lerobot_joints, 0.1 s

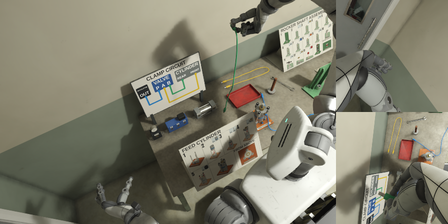R joints 111 82 -63 94 -70 93 -11, 556 -224 1456, 65 64 -41, -6 -49 -87, 0, tips 18 39 122, 19 62 123, 7 48 68, -11 47 60. L joints -28 53 70 141 -120 69 -76, 390 495 1231, 89 -32 -32, -34 -94 1, 104, tips 9 10 133, 25 -112 135, 6 -113 135, -11 -113 131. Torso joints 755. Base. Camera 28 326 1990, 55 -18 -82, -54 -83 -17
{"right_j1.pos": 111.4, "right_j2.pos": 81.9, "right_j3.pos": -62.8, "right_j4.pos": 94.3, "right_j5.pos": -70.1, "right_j6.pos": 93.0, "right_j7.pos": -11.1, "right_grip.pos": 0, "right_thumb_x.pos": 17.9, "right_thumb_y.pos": 39.5, "right_thumb_z.pos": 121.5, "right_index_x.pos": 18.9, "right_index_y.pos": 62.0, "right_index_z.pos": 123.4, "right_middle_x.pos": 6.9, "right_middle_y.pos": 48.3, "right_middle_z.pos": 67.9, "right_ring_x.pos": -10.9, "right_ring_y.pos": 46.8, "right_ring_z.pos": 60.2, "left_j1.pos": -28.5, "left_j2.pos": 52.9, "left_j3.pos": 69.6, "left_j4.pos": 141.1, "left_j5.pos": -119.5, "left_j6.pos": 69.4, "left_j7.pos": -75.9, "left_grip.pos": 100, "left_thumb_x.pos": 8.8, "left_thumb_y.pos": 9.9, "left_thumb_z.pos": 133.1, "left_index_x.pos": 24.9, "left_index_y.pos": -112.5, "left_index_z.pos": 134.8, "left_middle_x.pos": 6.5, "left_middle_y.pos": -112.5, "left_middle_z.pos": 135.3, "left_ring_x.pos": -11.4, "left_ring_y.pos": -113.3, "left_ring_z.pos": 131.3, "t1.pos": 754.6, "forward.pos": 0.0, "left.pos": 0.0, "turn_left.pos": 0.0}

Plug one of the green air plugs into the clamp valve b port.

{"right_j1.pos": 111.4, "right_j2.pos": 81.9, "right_j3.pos": -62.8, "right_j4.pos": 94.3, "right_j5.pos": -70.1, "right_j6.pos": 93.0, "right_j7.pos": -11.1, "right_grip.pos": 0, "right_thumb_x.pos": 18.9, "right_thumb_y.pos": 60.5, "right_thumb_z.pos": 112.4, "right_index_x.pos": 22.6, "right_index_y.pos": 41.9, "right_index_z.pos": 112.1, "right_middle_x.pos": 6.9, "right_middle_y.pos": 47.6, "right_middle_z.pos": 68.3, "right_ring_x.pos": -10.9, "right_ring_y.pos": 46.2, "right_ring_z.pos": 60.3, "left_j1.pos": -28.5, "left_j2.pos": 52.9, "left_j3.pos": 69.6, "left_j4.pos": 141.1, "left_j5.pos": -119.5, "left_j6.pos": 69.4, "left_j7.pos": -75.9, "left_grip.pos": 100, "left_thumb_x.pos": 8.8, "left_thumb_y.pos": 9.9, "left_thumb_z.pos": 133.1, "left_index_x.pos": 24.9, "left_index_y.pos": -112.5, "left_index_z.pos": 134.8, "left_middle_x.pos": 6.5, "left_middle_y.pos": -112.5, "left_middle_z.pos": 135.3, "left_ring_x.pos": -11.4, "left_ring_y.pos": -113.3, "left_ring_z.pos": 131.3, "t1.pos": 754.6, "forward.pos": 0.0, "left.pos": 0.1, "turn_left.pos": 0.0}
